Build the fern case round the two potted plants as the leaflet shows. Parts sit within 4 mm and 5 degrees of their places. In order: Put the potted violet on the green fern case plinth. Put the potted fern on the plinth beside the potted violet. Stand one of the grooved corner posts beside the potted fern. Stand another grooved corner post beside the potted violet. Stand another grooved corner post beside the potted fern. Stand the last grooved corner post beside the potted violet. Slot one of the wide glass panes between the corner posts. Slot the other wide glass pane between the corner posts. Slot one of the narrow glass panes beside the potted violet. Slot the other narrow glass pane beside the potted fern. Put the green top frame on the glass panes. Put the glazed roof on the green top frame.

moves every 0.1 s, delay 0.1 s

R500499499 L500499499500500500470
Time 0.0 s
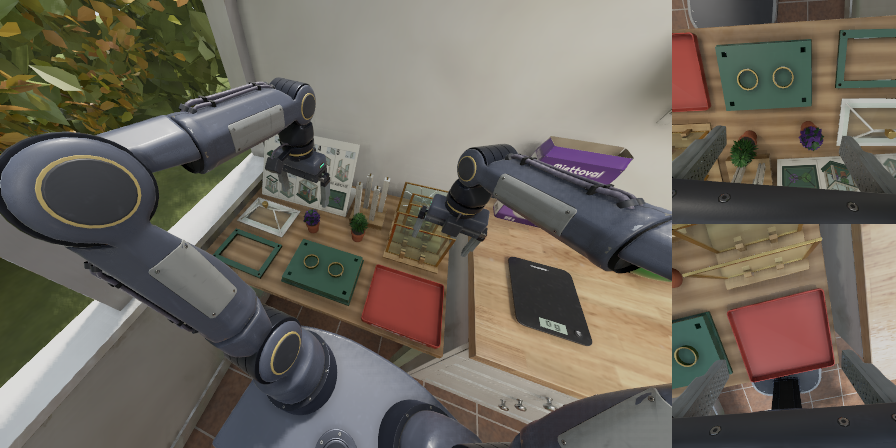C551 R566618326500600500588500452110e580540251 L481602352500600500412500548110e442535284

L499502501501501499500
L497507503503503499500
L493516508506506497500
L489525515508508495500
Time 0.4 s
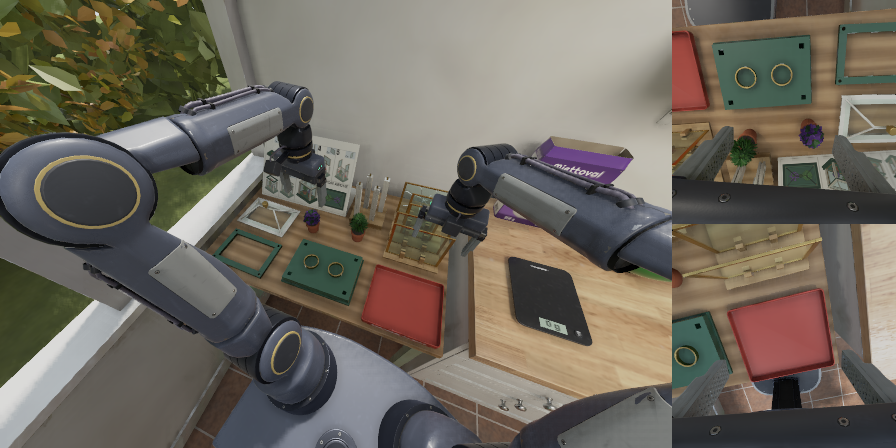C551 R566618326500600500588500452110e580540251 L480606354502600504414500552082e442535283

L485532520510511493500
L485535521511512492500
L486534520511512492500
L486536521511513491500
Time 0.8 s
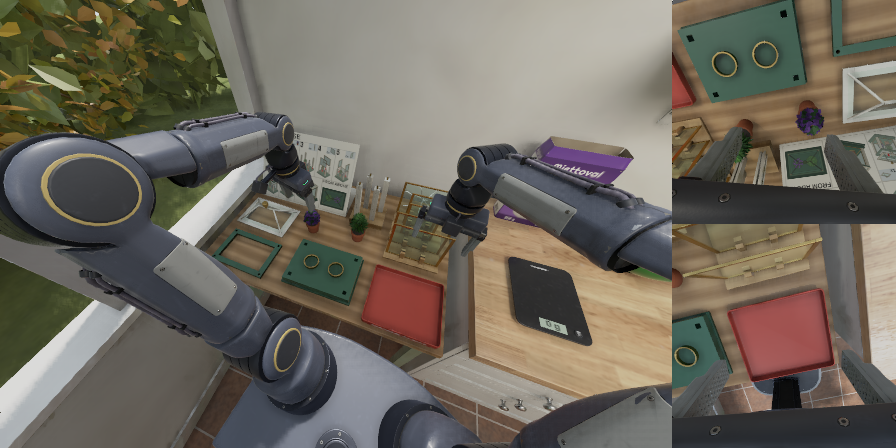C551 R566618326500600500588500452110e580540251 L474620363514598516424500565080e442535283

L486536521511513490500
L486536521510513490500
L487536521510513489500
L488535520509512489500
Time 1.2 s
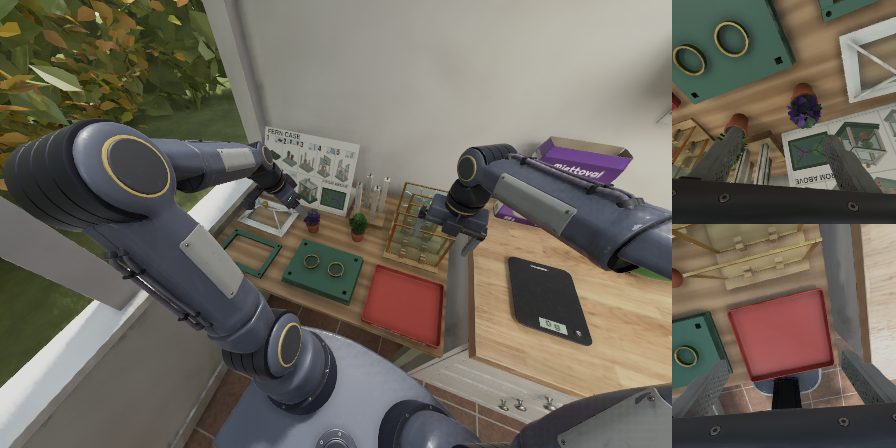C551 R566618326500600500588500452110e580540251 L469635372532591525438501578080e444537293

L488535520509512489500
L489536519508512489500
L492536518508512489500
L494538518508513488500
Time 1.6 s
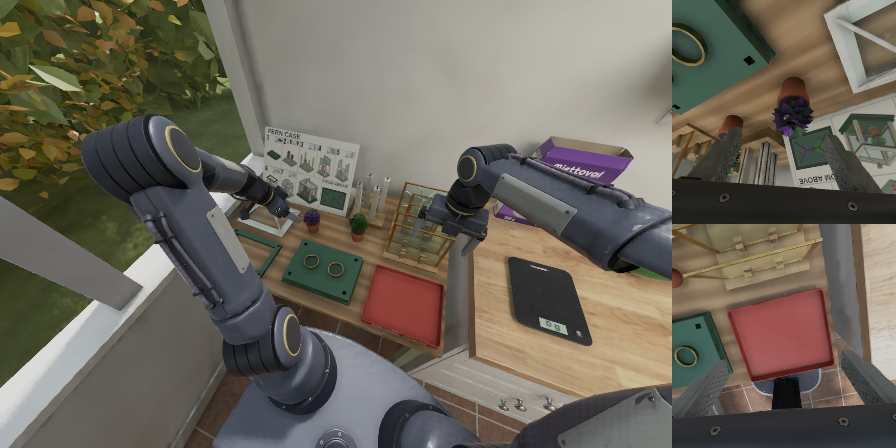C551 R566618326500600500588500452110e580540251 L464652381553580527454500589080e441546310

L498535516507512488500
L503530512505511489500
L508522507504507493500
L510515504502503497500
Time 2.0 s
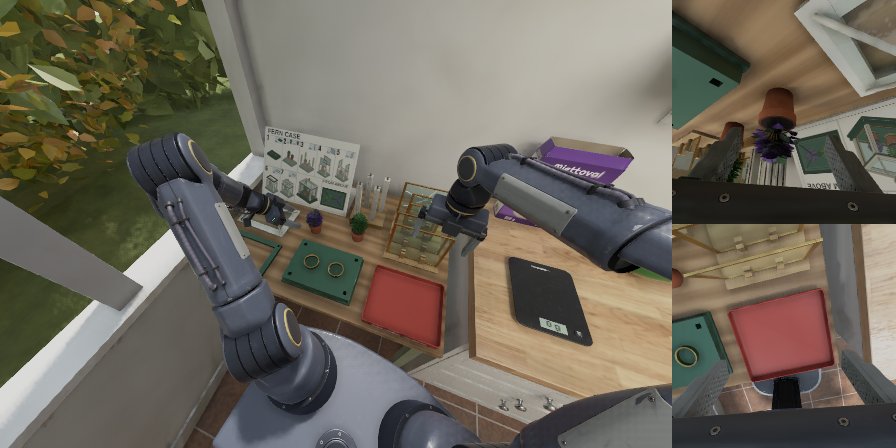C551 R566618326500600500588500452110e581539251 L465663386566571524465500594080e433559323

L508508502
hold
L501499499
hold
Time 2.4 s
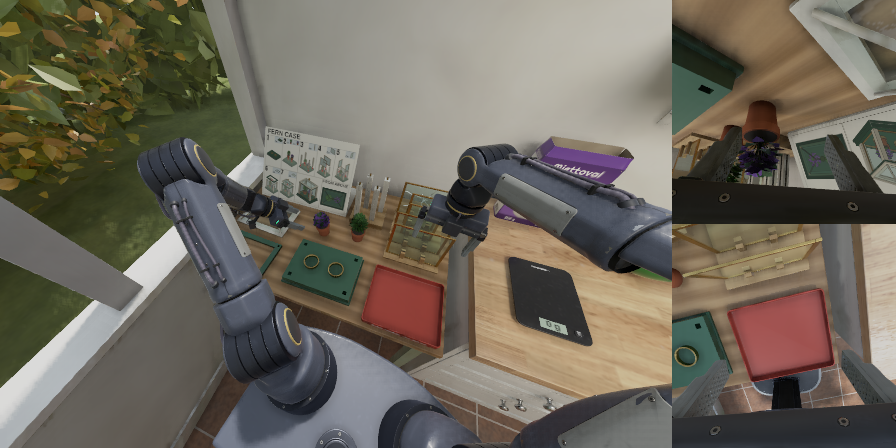C551 R566618326500600500588500452110e580539251 L467666387566571524466500594080e433561325

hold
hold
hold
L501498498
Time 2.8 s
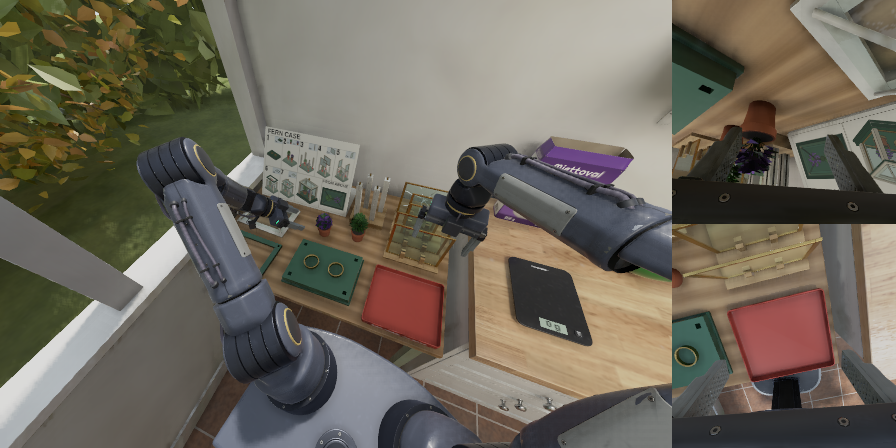C551 R566618326500600500588500452110e580540251 L467666386566571524466500594080e433561325

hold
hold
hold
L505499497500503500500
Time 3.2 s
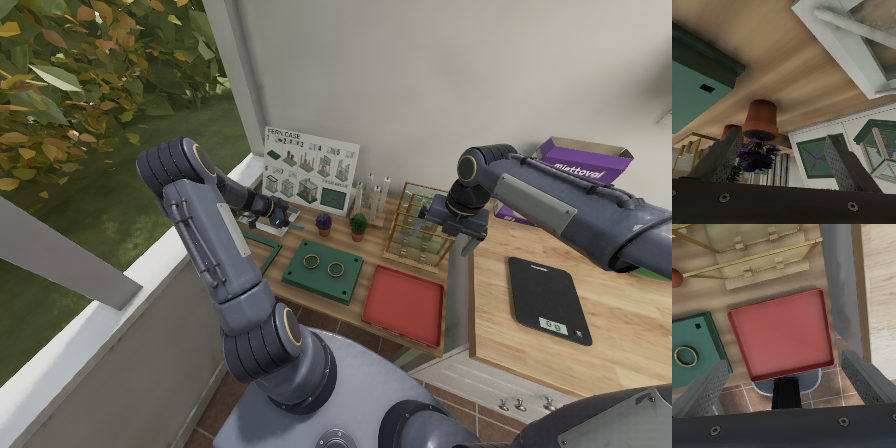C551 R566618326500600500588500452110e580540251 L467665386566571524466500594080e433561325

L511499496500505500500
L520498494500508500500
L525498493500511500500
L523498493500510500500
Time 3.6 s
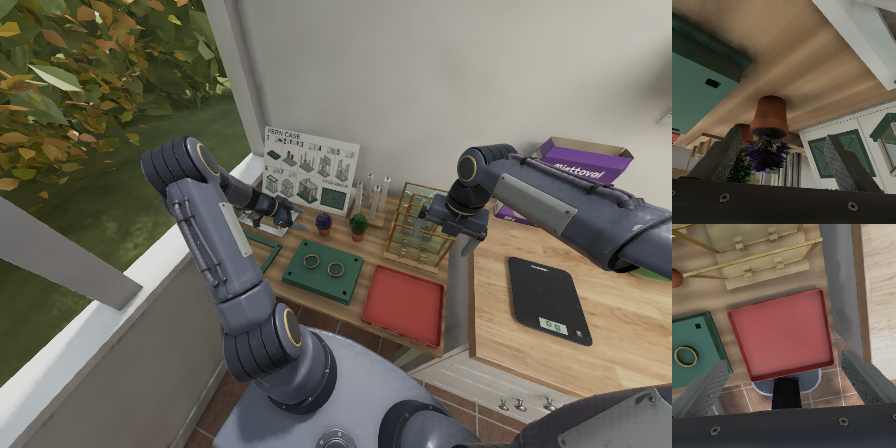C551 R566618326500600500588500452110e580540251 L474665385569571517476500597080e435561326

L516498495500507500500
L508498496500504500500
L503499498
hold
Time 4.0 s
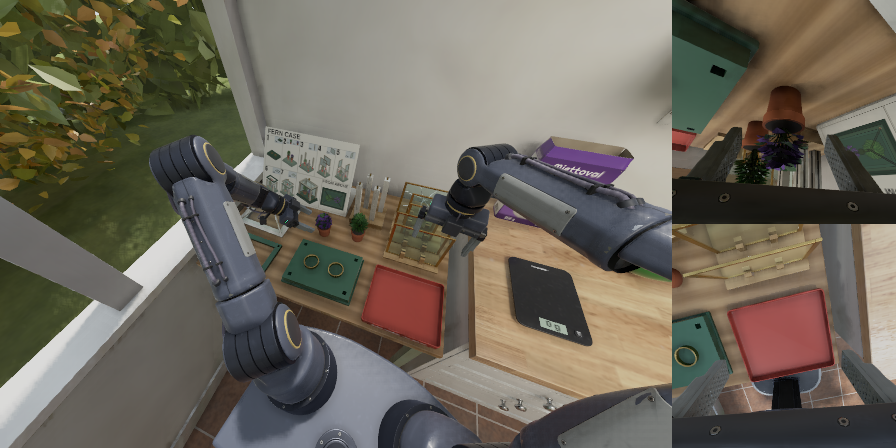C551 R566618326500600500588500452110e580540251 L478665383570571512483500599080e437562327

hold
L504503500
L509508501
L516515502
L521520503
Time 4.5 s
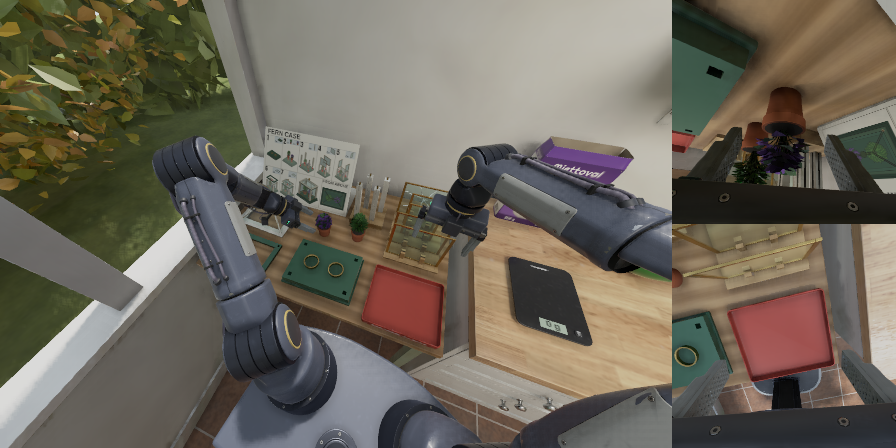C551 R566618326500600500588500452110e580540251 L481668384570571512483500599080e437564330

L524523503
L523522503
L519518502
L513512501
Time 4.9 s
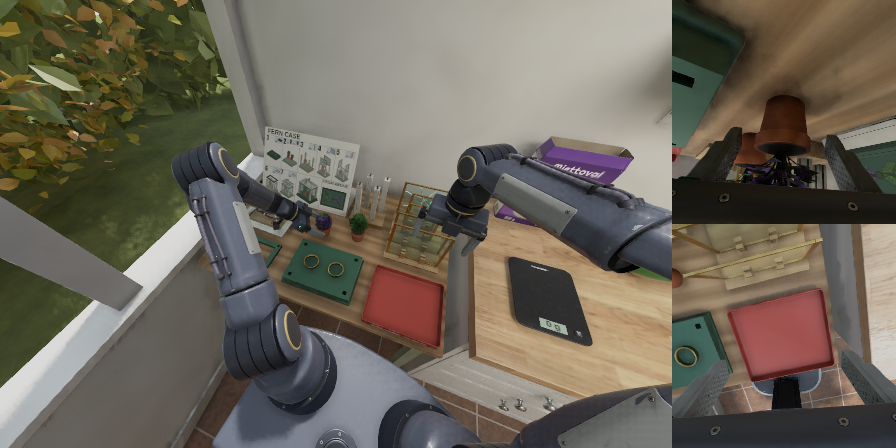C551 R566618326500600500588500452110e580539251 L490677386570571512483500599080e439571336

L506505500
hold
hold
L500498499501500500460
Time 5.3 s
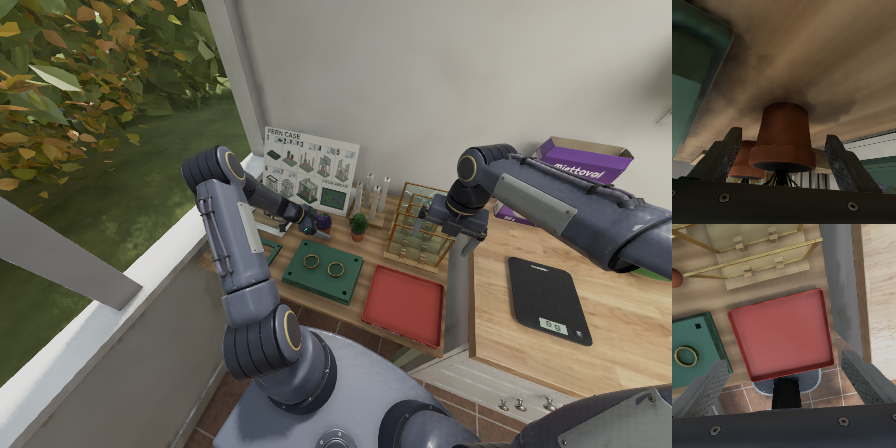C551 R565618326500600500588500452110e580539251 L492679386570571512483500599080e440572337

L500498499501500500460
L500499499500500500460
L500499499500500500460
L501499499500500500460
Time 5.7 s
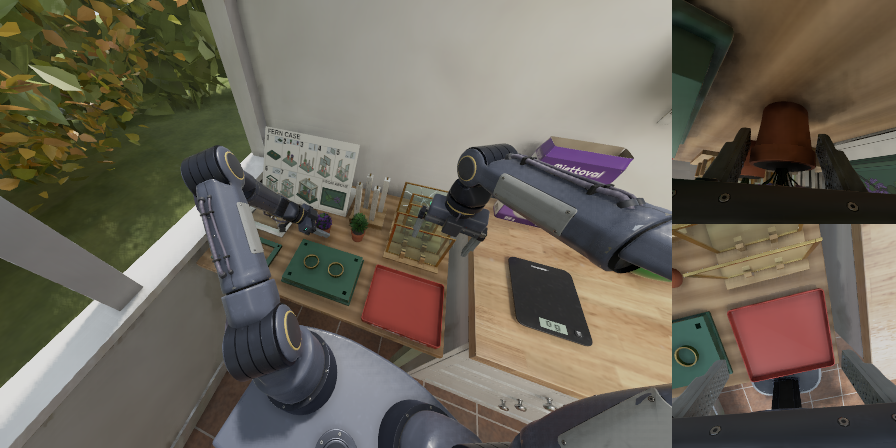C551 R565618326500600500588500452110e580539251 L492679386570571512483500599055e440572337

L500499499500500500490
L500498499500500500490
L500496499500500500490
L501492498
L501486498
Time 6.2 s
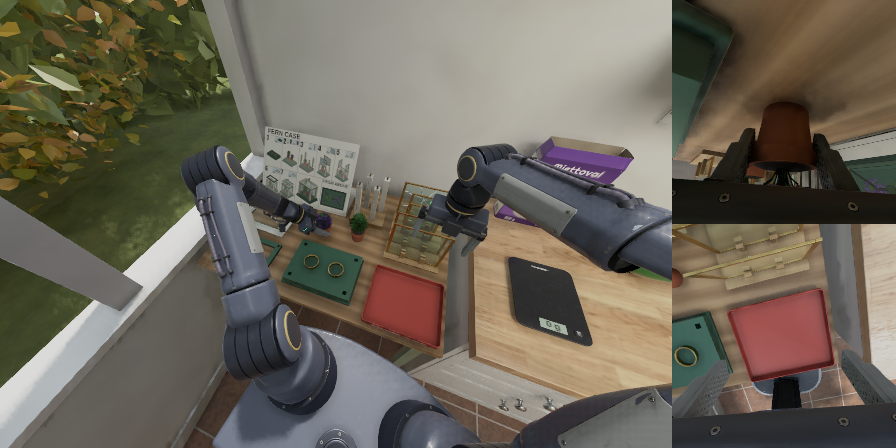C551 R565618326500600500588500452110e580539251 L492679386570571512483500599055e440571336

L500481499
L500483499
L500488499
hold
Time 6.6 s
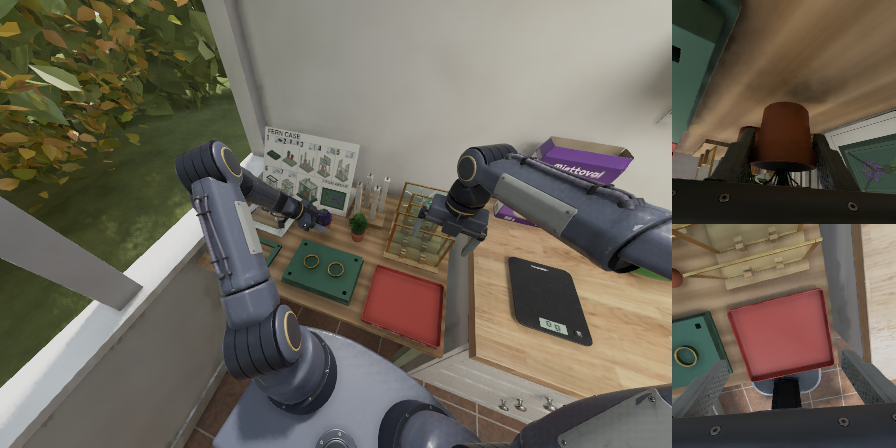C551 R565618326500600500588500452110e580539251 L492673386570571512483500599055e440567334

L500497499
hold
hold
L502496493500501500500
L504493485500504500500
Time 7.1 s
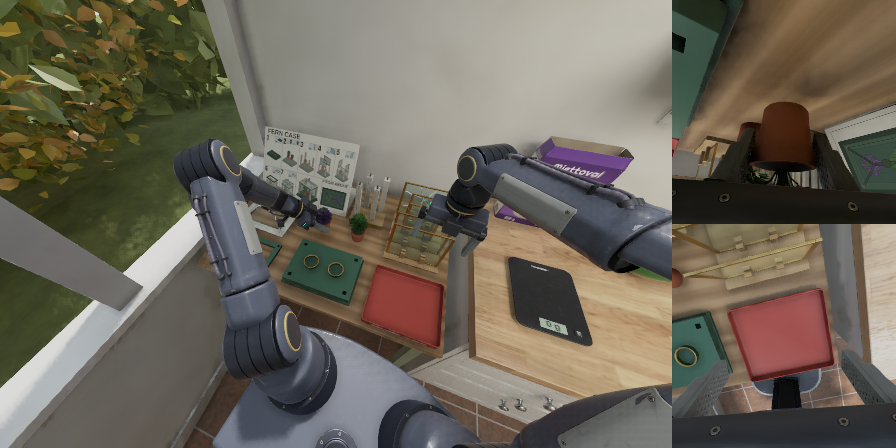C551 R565618326500600500588500452110e580539251 L492671385570571512483500599055e440566333

L507487472501508500500
L509482461501512500500
L512478451500515500500
L513477446500516500500
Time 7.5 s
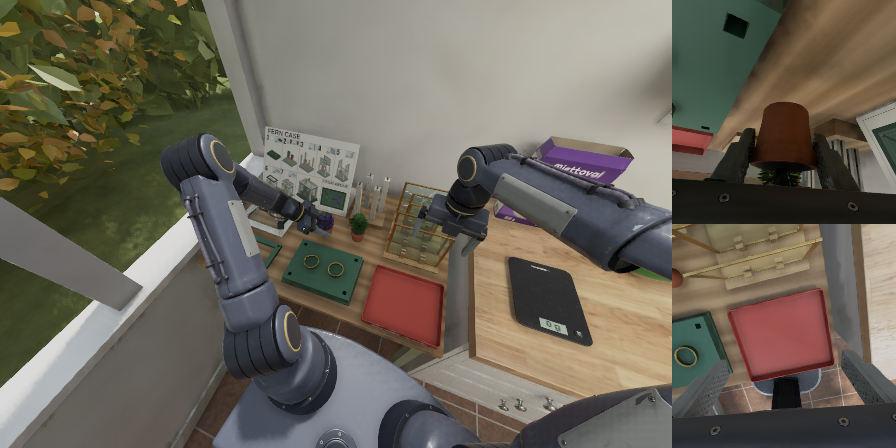C551 R566618326500600500588500452110e580539251 L495665371571571502498499600055e440559327

L514479444500516500500
L514482443500517499500
L513488445499516499500e506485485
L511495449499515500500
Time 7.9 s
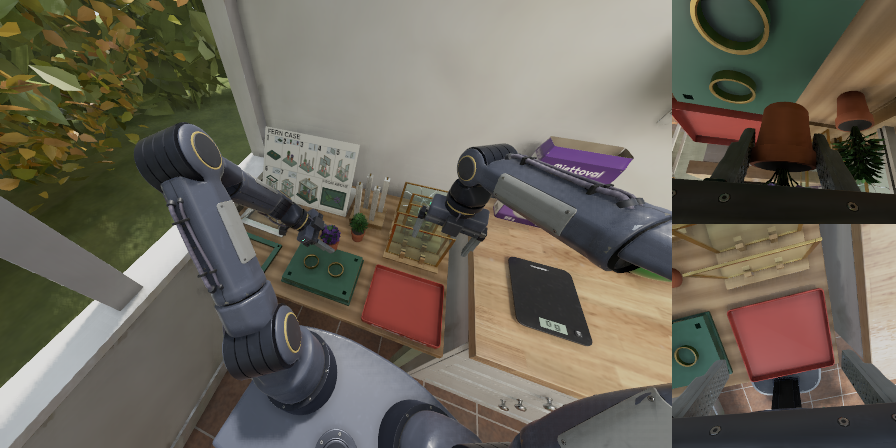C551 R565618326500600500588500452110e580540251 L501658349570570486521499598055e442551319

L509506461500512500500
L506515474500510500500
L502518487
L500515495500502500500
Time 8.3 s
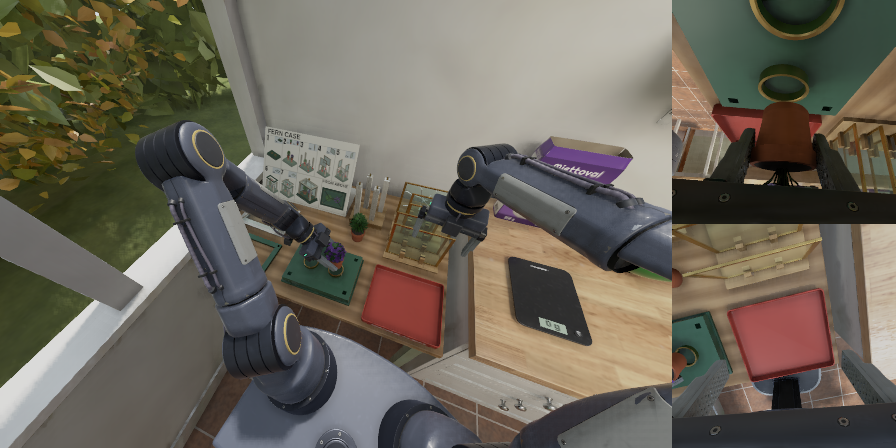C551 R566618326500600500588500452110e580540251 L503663337567570476534500594055e442553321

L500509499
hold
hold
hold
L500501498
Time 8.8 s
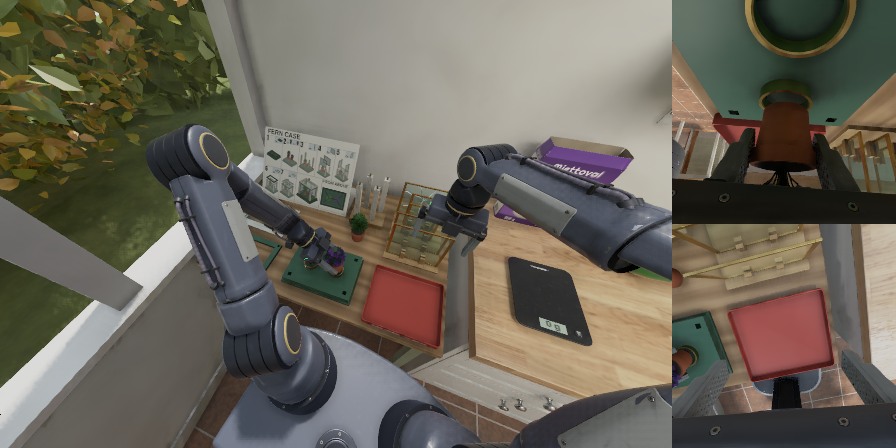C551 R565618326500600500588500452110e580540251 L503666337567570476534499594055e442555323

L500505498
L500507498
L500508499
L500508499
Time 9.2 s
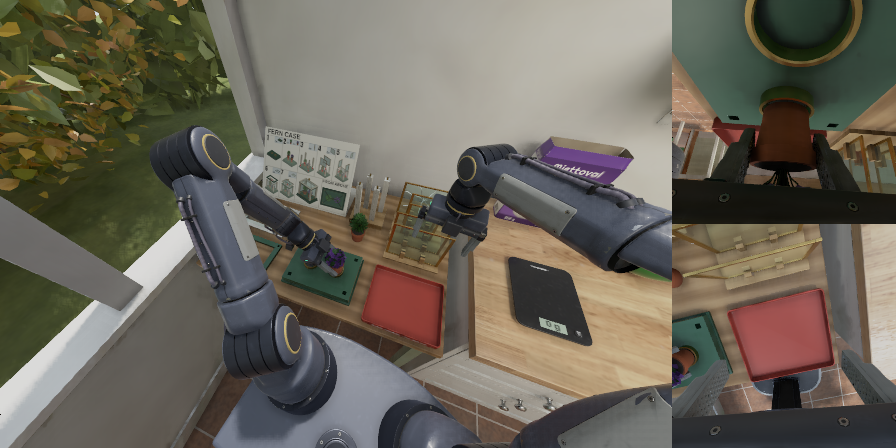C551 R565618326500600500588500452110e580540251 L503669337567570476534499594055e442557325

L500507499
hold
hold
hold
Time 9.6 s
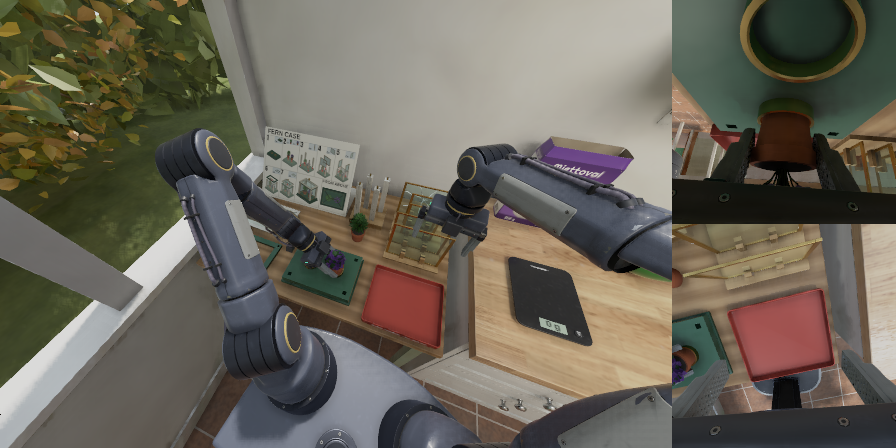C551 R565618326500600500588500452110e580540251 L503671337567570476534499594055e441558327

L500500498500500500513
hold
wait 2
L500499499
hold
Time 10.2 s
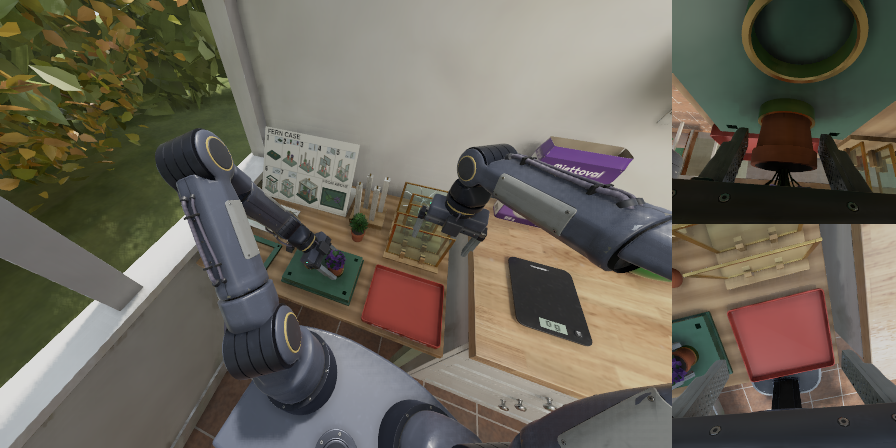C551 R565618326500600500588500452110e580540251 L503671337567570476534499594068e441558327

L498497500
L494492502
L486485504
L478476507
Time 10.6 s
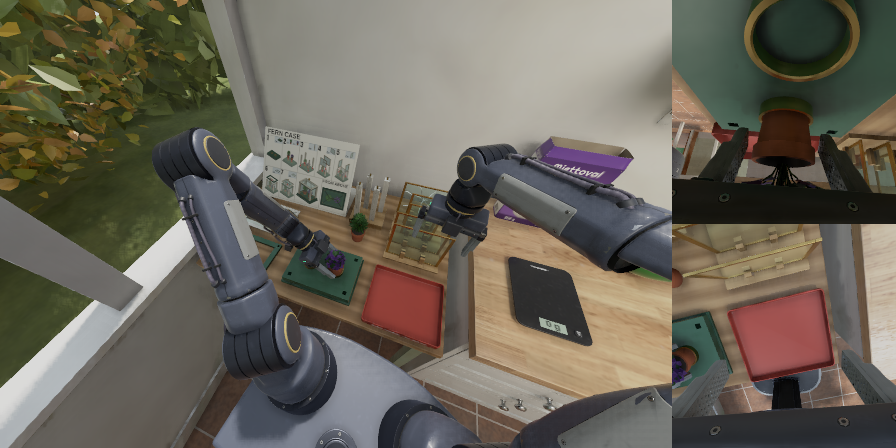C551 R565618326500600500588500452110e580540251 L499667338567570476534499594068e441556324

L474473510
L473474515
L480479524500498500512
L490484535500494500500
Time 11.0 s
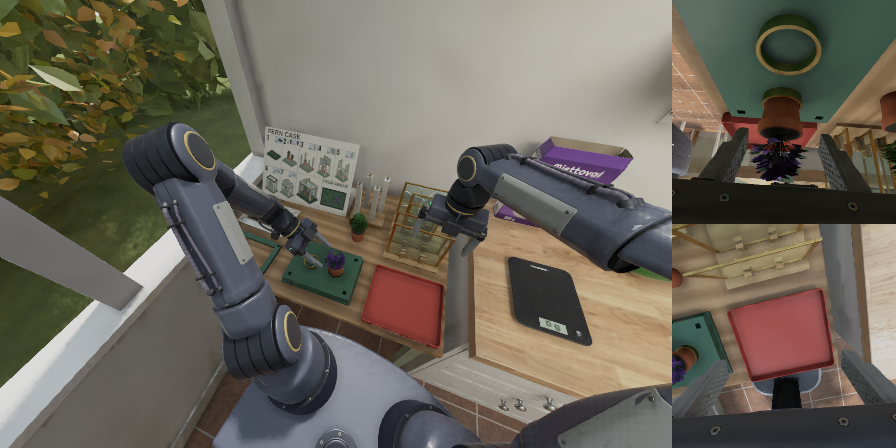C551 R566618326500600500588500452110e580540251 L490657347567571478532499595068e440551317

L505490545500490500500
L518496550500487500500
L529502549500486500500
L535507548500486500500
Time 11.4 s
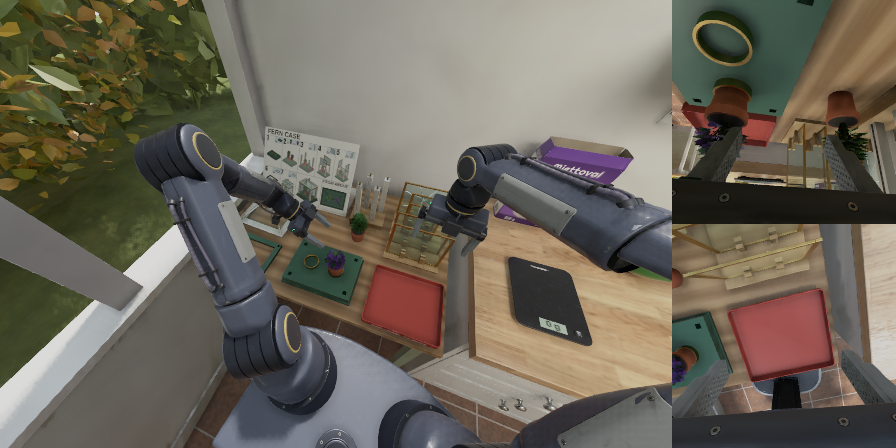C551 R566618326500600500588500452110e580540251 L496656365570571488517500599080e442554323

L535512540500487501500e518516524
L531516531500488501500e517516522
L524516519501491500500e512514517
L516514509
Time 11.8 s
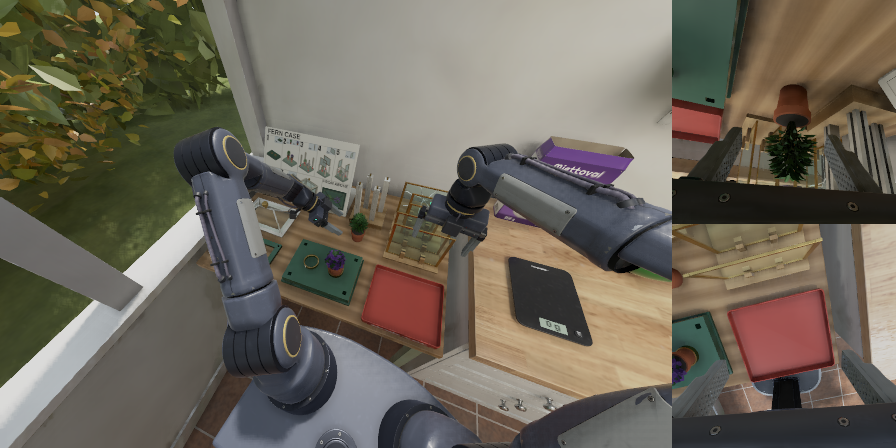C551 R565618326500600500588500452110e580539251 L509662379571571499501500600080e448561331

L510509501
hold
hold
hold
